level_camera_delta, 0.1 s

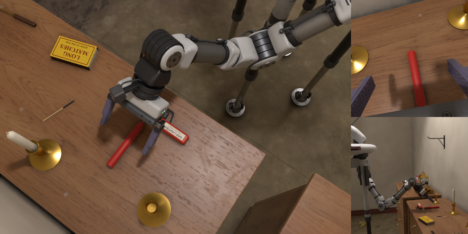R -120 773 210, -41 71 -57, -81 0 58, 110. Camera 859, -1 95 31, 100 1 0

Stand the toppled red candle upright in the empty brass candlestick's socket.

R497505498500500500460
